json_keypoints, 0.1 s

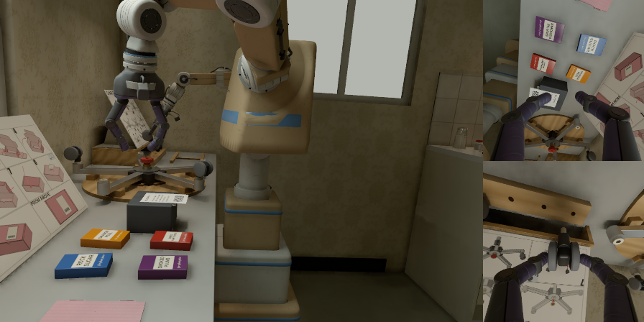R 459 -555 937, 50 11 -86, -21 98 0, 43, tips 0 -29 145, 0 30 146. L 289 390 1021, 7 -20 -98, 94 34 0, 36, tips 0 26 146, 0 -26 146. Base. Camera 129 1051 1125, -8 -98 -19, -100 7 6
{"right": {"points": [399.4, -568.0, 1040.9, 465.4, -586.0, 937.4, 452.2, -524.6, 937.4], "thumb": [0.0, -29.3, 145.3], "index": [0.0, 30.1, 146.0]}, "left": {"points": [280.8, 413.8, 1138.4, 315.4, 399.1, 1021.1, 263.0, 380.2, 1021.2], "thumb": [0.0, 26.1, 145.7], "index": [0.0, -26.2, 146.4]}, "base": [0.0, 0.0, 0.000]}

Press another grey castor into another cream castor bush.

{"right": {"points": [403.3, -512.3, 1049.4, 468.3, -514.5, 945.7, 453.0, -469.2, 946.2], "thumb": [0.0, 2.7, 132.3], "index": [0.0, -16.9, 123.0]}, "left": {"points": [280.5, 414.1, 1138.4, 315.2, 399.2, 1021.2, 262.9, 380.3, 1021.3], "thumb": [0.0, 26.7, 146.0], "index": [0.0, -26.3, 146.4]}, "base": [0.0, -0.1, 0.000]}
